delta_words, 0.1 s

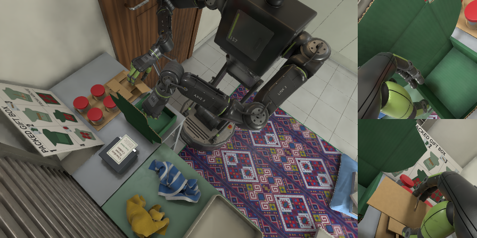R -132 746 518, -40 86 -33, -61 -51 -61, 53, tips 15 12 124, 24 80 125, 6 80 125, -10 41 61, -22 40 55. L -27 667 327, 21 97 15, 80 -26 54, 26, tips 15 -26 124, 24 -68 125, 6 -68 125, -10 -40 66, -22 -39 60. Base. Camera 872, 9 91 40, 100 -10 0

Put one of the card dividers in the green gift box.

R right 15 up 8 near 21 tipnear 6 cw 1 tipleft 7 close 15t500504500i500498500m500498500r500500500l500500500 L right 0 close 1t500500500i500500501m500501500r500500500l501500500
